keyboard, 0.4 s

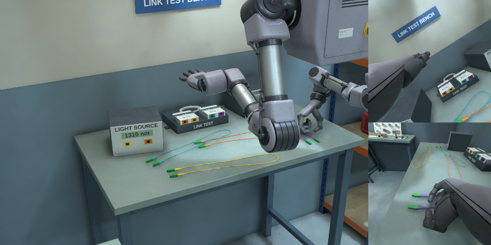R 493 771 1612, 15 86 -48, -99 10 -13, 9, tips 16 30 109, 22 64 109, 5 43 75, -11 40 66, -27 38 60. L 47 564 1541, -7 85 53, 31 52 -80, 29, tips 55 -104 74, 30 -143 97, 5 -153 102, -20 -145 98, -44 -120 88. Base. Camera 789, -1 40 92, 100 3 0

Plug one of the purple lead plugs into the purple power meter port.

R> d9 f17 s27 L> x1
